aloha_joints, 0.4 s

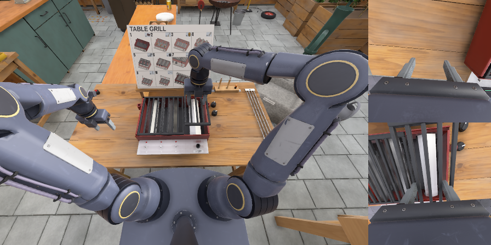R joints -7 31 28 91 -32 76 45, 448 -65 1032, -1 0 -100, 0 -100 0, 60. L joints -21 14 -51 111 -8 50 -23, 362 379 951, 0 0 -100, 0 -100 0, 68. Torso joints 504. Base. Camera 42 -1 1503, 53 -1 -85, -2 -100 0
[-0.369, 0.250, -0.887, 1.939, -0.147, 0.880, -0.399, 0.62, -0.121, 0.547, 0.496, 1.587, -0.557, 1.320, 0.789, 0.54, 0.504, 0.000, 0.000, 0.000]

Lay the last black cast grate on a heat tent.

[-0.368, 0.250, -0.886, 1.939, -0.146, 0.879, -0.400, 0.62, -0.138, 0.602, 0.456, 1.632, -0.608, 1.260, 0.831, 0.45, 0.505, 0.000, 0.000, 0.000]
